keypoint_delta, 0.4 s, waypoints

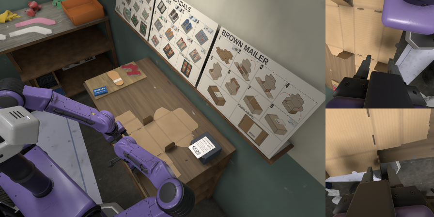R -152 1012 445, 5 100 3, 58 0 -81, 42. L -214 955 567, 21 96 16, -79 26 -56, 50. Base. Camera 1884, -1 78 62, 100 1 0

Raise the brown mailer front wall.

R501536499504500490490501510 L478513485526498516520482515 B500500500
